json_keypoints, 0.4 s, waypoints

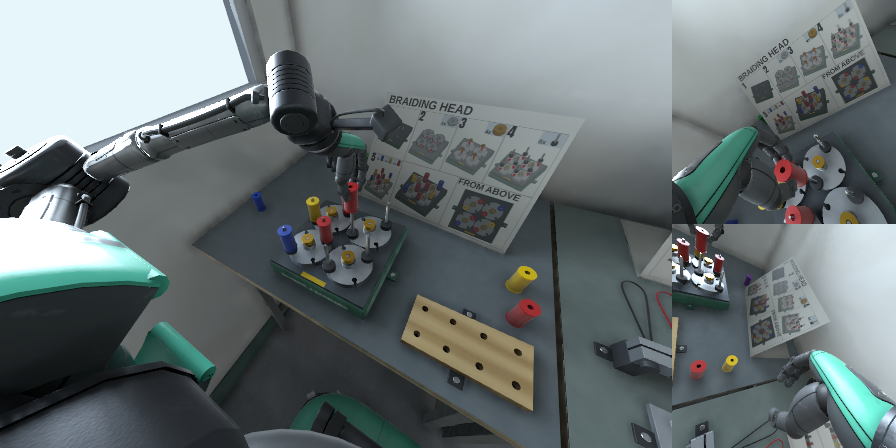R 537 -259 220, -1 0 -100, 70 71 -1, 37, tips 15 21 124, 24 73 125, 6 73 125, -10 40 66, -21 39 59. L 448 218 199, -1 0 -100, -100 -6 1, 23, tips 15 -27 124, 24 -65 125, 6 -66 125, -10 -43 56, -22 -42 51. Base. Head 31 38. Camera 141 44 467, 57 41 -71, 51 -86 -8
{"right": {"points": [537.6, -258.6, 339.8, 516.9, -279.3, 220.0, 557.0, -238.7, 219.6], "thumb": [15.3, 20.8, 123.9], "index": [23.6, 72.8, 125.1], "middle": [6.3, 73.1, 125.1], "ring": [-9.8, 40.3, 65.8], "little": [-21.5, 39.1, 59.4]}, "left": {"points": [448.9, 218.1, 319.5, 426.6, 216.3, 199.6, 469.7, 218.9, 199.3], "thumb": [14.7, -27.4, 124.0], "index": [23.9, -64.9, 125.5], "middle": [5.6, -66.3, 125.4], "ring": [-10.0, -42.7, 56.0], "little": [-21.7, -41.6, 51.1]}, "base": [0.0, 0.0, 0.000], "head": [0.541, 0.664]}

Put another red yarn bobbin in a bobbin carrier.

{"right": {"points": [538.0, -258.5, 339.9, 517.1, -279.2, 220.1, 557.4, -238.5, 219.7], "thumb": [15.4, 20.6, 124.0], "middle": [6.3, 73.1, 125.0], "ring": [-9.9, 40.4, 65.5], "little": [-21.2, 39.3, 59.2]}, "left": {"points": [450.0, 217.1, 314.0, 435.1, 215.8, 194.1, 463.3, 217.5, 193.9], "thumb": [16.6, -45.3, 118.9], "index": [22.6, -57.6, 123.3], "middle": [5.7, -57.2, 121.6], "ring": [-10.1, -43.0, 55.8], "little": [-21.1, -40.8, 51.3]}}
